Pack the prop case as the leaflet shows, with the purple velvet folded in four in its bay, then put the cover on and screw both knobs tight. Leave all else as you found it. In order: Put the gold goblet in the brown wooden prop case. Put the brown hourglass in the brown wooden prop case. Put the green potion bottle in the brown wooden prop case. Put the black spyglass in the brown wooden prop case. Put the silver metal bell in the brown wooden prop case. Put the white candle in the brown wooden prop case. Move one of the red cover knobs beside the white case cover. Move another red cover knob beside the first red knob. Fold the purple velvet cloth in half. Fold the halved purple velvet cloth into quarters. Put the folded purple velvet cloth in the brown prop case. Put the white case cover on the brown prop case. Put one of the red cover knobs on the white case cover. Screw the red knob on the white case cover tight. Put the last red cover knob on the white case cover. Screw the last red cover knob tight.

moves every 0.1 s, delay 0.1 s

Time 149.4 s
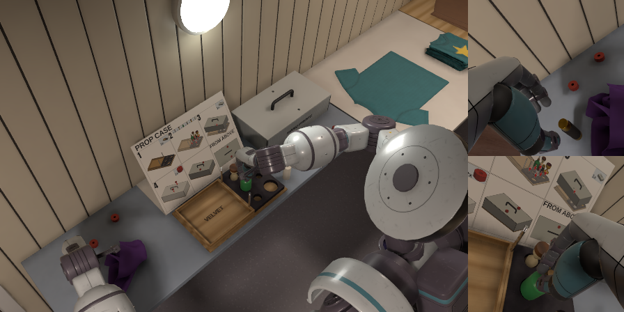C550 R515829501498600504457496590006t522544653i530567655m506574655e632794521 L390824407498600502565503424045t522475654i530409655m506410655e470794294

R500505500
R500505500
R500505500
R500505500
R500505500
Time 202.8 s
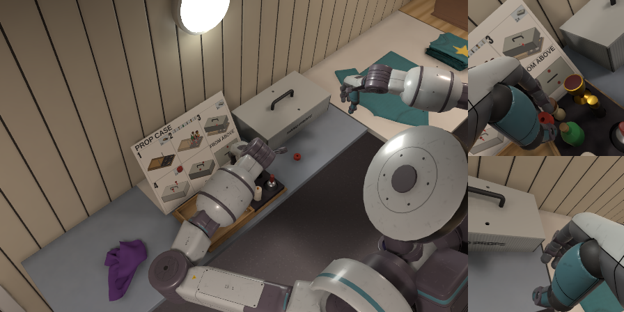C550 R616805570500600500483500599044t521526654i530590655m506590654e729749500 L516822503499600501549502413019t521462653i530425654m505421654e466786383

L551500537501507500500e527501547
L552499537501508500500e530500546
L552500537501508500500e532500544
L547505534501507500500e531501538
L540514529501506500500e528506529
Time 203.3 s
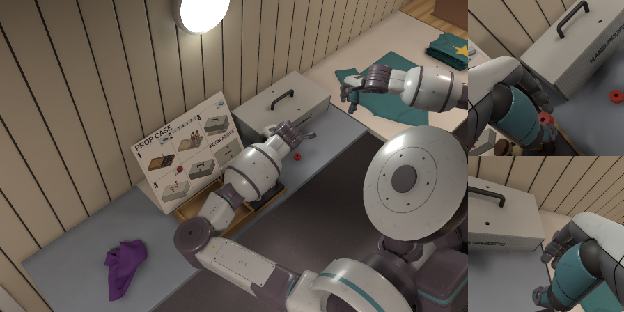C550 R616805570500600500483500599044t521526654i530590655m506590654e729749500 L544822523499600501537501407019t521462653i530425654m505421655e481787409

L527529520501504500500e522514516
L512548509e514524501
L502556502e507528492
L498553499e505526490
L498538499
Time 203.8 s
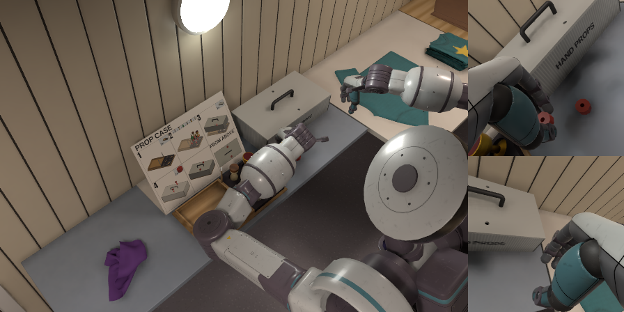C550 R617805570500600500483500599044t521526654i530590655m506590654e729749500 L556840533499600501531501405019t521462653i530425654m505421654e492795416

L499518499m501505497
hold
hold
hold
L500501500
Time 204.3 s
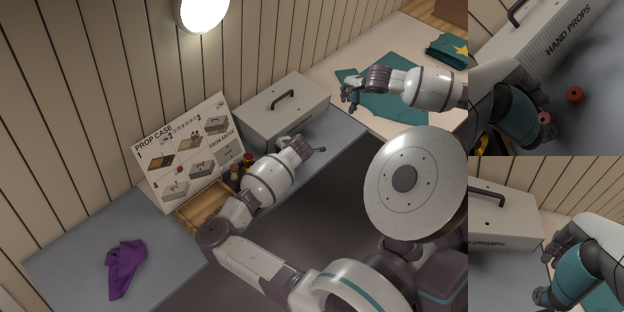C550 R617805570500600500483500599044t521526654i530590655m506590654e729749500 L556850532499600502531502405019t521462653i530425654m506421653e493800414

L500503500
L500505500
L500505500
L500505500
L500500500
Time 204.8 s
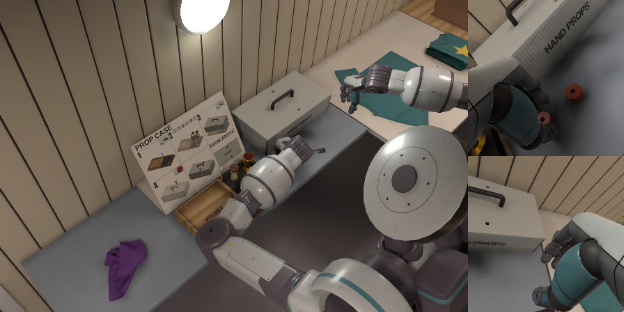C550 R617805570500600500483500599044t521526654i530590655m506590654e729749500 L556851532499600502531502405019t521462653i530425654m506421653e493801414

hold
hold
hold
hold
hold
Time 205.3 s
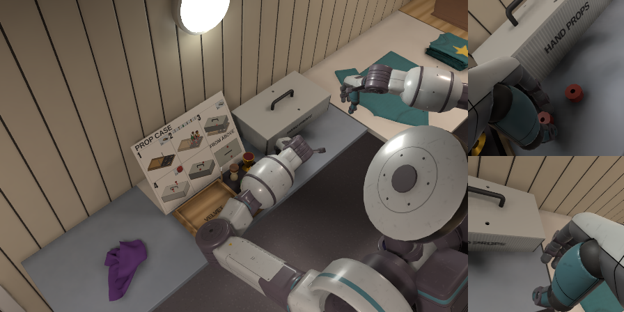C550 R617805570500600500483500599044t521526654i530590655m506590654e729749500 L556851532499600502531502405019t521462653i530425654m506421653e493801414

Lt501489497i500506498m500503499
Lt500496499i500502500m500501500
L499500500t500501500i500499500m500499500
hold
L500500500t500501500
Lt500501500i500499500m500499500
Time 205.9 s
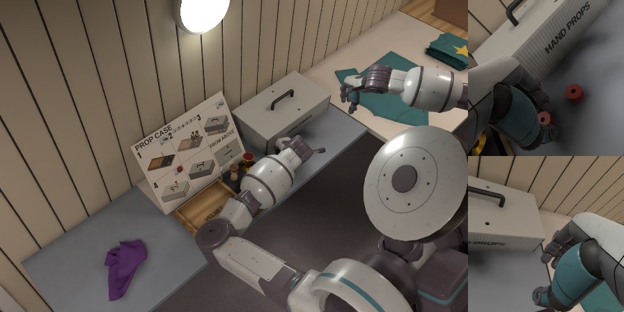C550 R617805570500600500483500599044t521526654i530590655m506590654e729749500 L556851532499600502531502405022t521464653i530424655m506419654e493801414

Lt500503500i500497500m500497500
Lt500507500i500491500m500493500
Lt500508500i500489500m500491501
Lm500494501
Lt500502500
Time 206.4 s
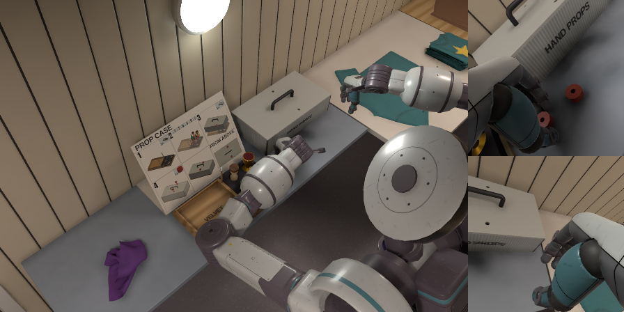C550 R616805570500600500483500599044t521526654i530590655m506590654e729749500 L556851532499600502531502405035t521470653i530416655m506413654e493801414

R500497500t500499500i500501500m500501500 L500496500i500499500m500501500
R497479498t500496500i500505500m500504500 L500474500t500503500i500497500m500498500
R491464493500499500500t500495500m500505500 L499450499e493476508
R476472482500495500500i500504500 L496442495e489471506
R462492473500491500500 L489450489e485475499
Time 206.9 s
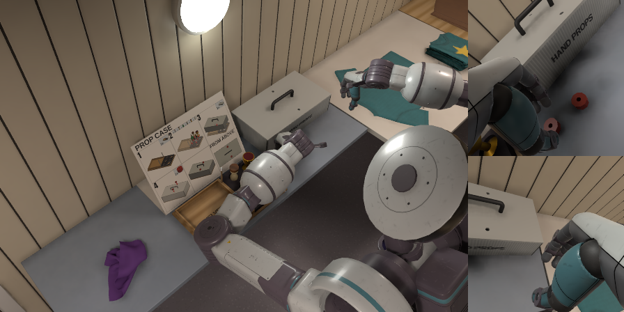C550 R615797569499600500482500598050t521523654i530593655m506594654e728748501 L556841532499600502531502405044t521474653i530410655m506409655e492796415

R453505468500489499500 L477467477e477485484
R450508466499489499500 L465480467499499500500e469492469
R450508465499490500500 L457489459e466495459
R451507464500490500500 L456491456499499499500e466495453
R451508464500489500500 L456492455498499499500e468495451
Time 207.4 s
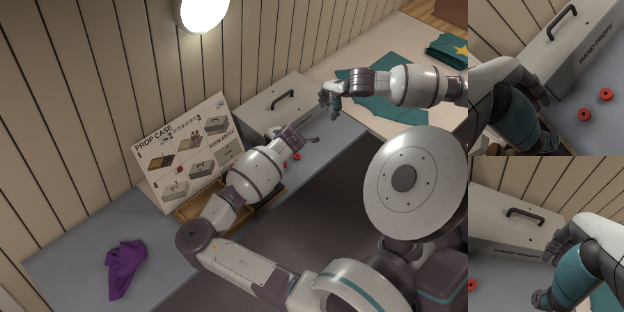C550 R591797553500600500465500594053t521521654i530595655m506595654e716742511 L542824519499600502532502405046t521475653i530409655m506408655e478788404

R451508465499489500500 L456492455e470494449
R451508466499489501500 L456493456e472493447
R451508466499489501500 L456493456499499500500e475492445
R452508466499490500500 L455492455499498500500e478491443
R451507465500490500500 L455492455e481489442
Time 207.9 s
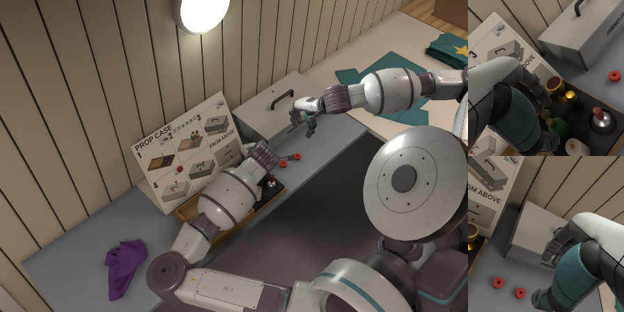C550 R565802533501600499447501585054t521521654i530595655m506595654e694736522 L519819495499600501533501406046t521475653i530409655m506409655e463785375

R451508465500489500500e450491515 L455492456498499499500e484488441
R452508466500489500500e449492512 L456492456e488487442
R452508466499490501500e448494510 L457492456e491486440
R451508465499490501500e447497508 L457493455499499500500e494485439
R451508465500489501500e446498505 L456492456e497482439
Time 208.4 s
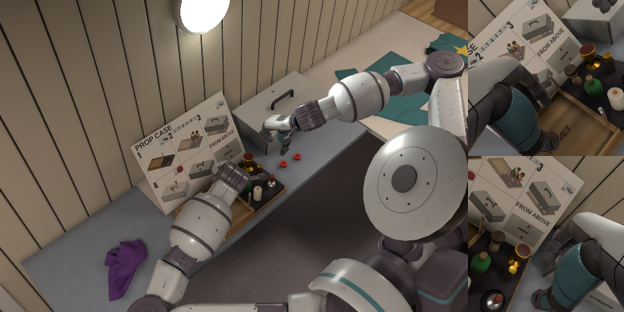C550 R539806514501600499431501573054t521521654i530595655m506595654e666731529 L496815470500600500535500406046t521475653i530409655m506408655e455779342

R451508465500489500500e446499504 L456492456499499499500
R452508466500489500500e445499500 L456492456499499499500
R455507468499490501500e449501497 L459492459499499500500
R472505480499494501500 L475495474499499500500
R491501494500498501500 L492498492
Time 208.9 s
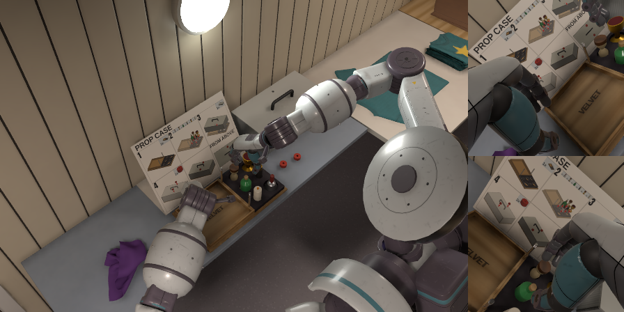C550 R513810495502600499418502558054t521521654i530595655m506595654e636730530 L473811446500600499537499407046t521475653i530409655m506408655e456769311

L501500501
hold
hold
hold
R499500498
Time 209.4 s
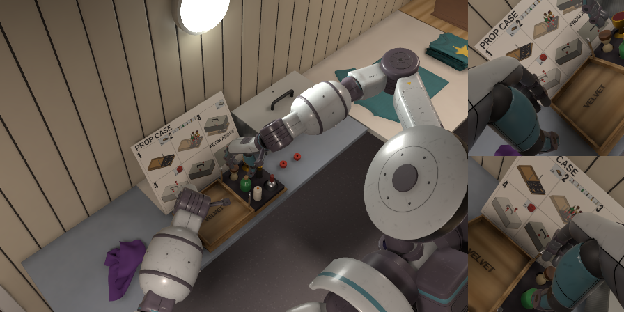C550 R511810494501600499417501556054t521521654i530595655m506595654e634731529 L471810445500600498537498407046t521475653i530409655m506408655e457768308

R499500499 L499500499
hold
hold
hold
hold
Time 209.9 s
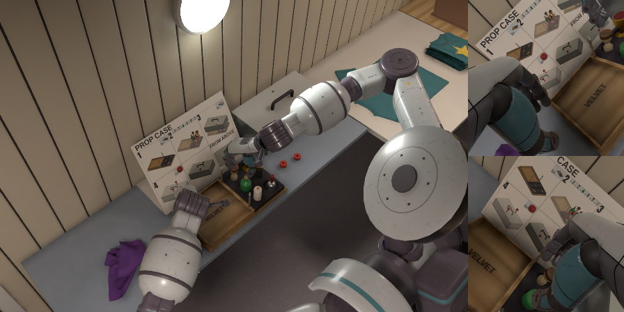C550 R510810493501600499417501556054t521521654i530595655m506595654e633731529 L471810444500600498537498407046t521475653i530409655m506408655e457768308

B500501500
B500503500
B500506500
B500510500
B500514500
B500518500
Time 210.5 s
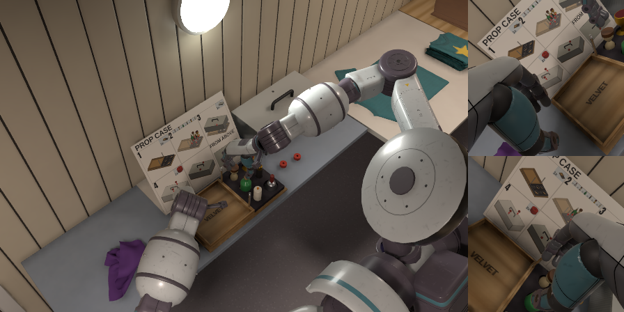C550 R508810491501600499417501556054t521521654i530595655m506595654e632731528 L469810442500600498537498407046t521475653i530409655m506409655e455768306

B500521500
B500523500
B500525500
B500528500
B500531500
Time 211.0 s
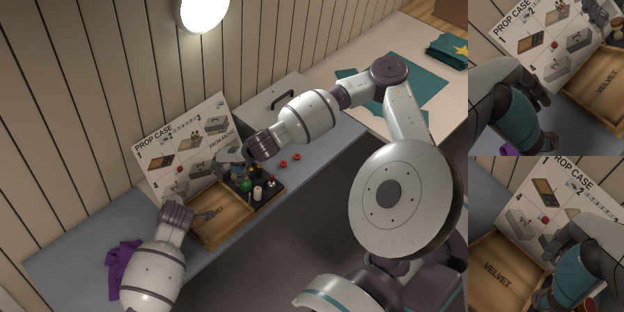C550 R499810483501600499417501556054t521521654i530595655m506595654e623731520 L460810434500600498537498407046t521475653i530409655m506408655e447768298

B500533501
B500535501
B501536500
B501538500
B500538500
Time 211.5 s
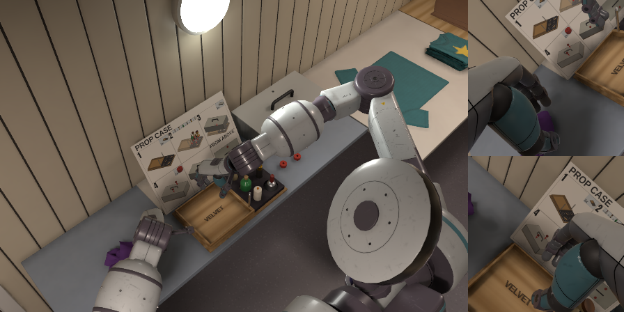C550 R485810470501600499417501556054t521521654i530595655m506595654e610731508 L446810421500600498537498407046t521475653i530409655m506408655e434768286

B500539500
B500539500
B500539500
B500539500
B500539500
